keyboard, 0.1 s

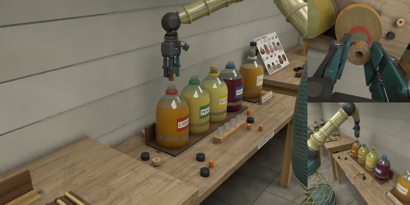R 71 396 1396, 0 100 -1, -67 -1 -75, 32. Base. Camera 770, -1 36 93, 100 3 0

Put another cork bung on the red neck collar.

> w1 x10
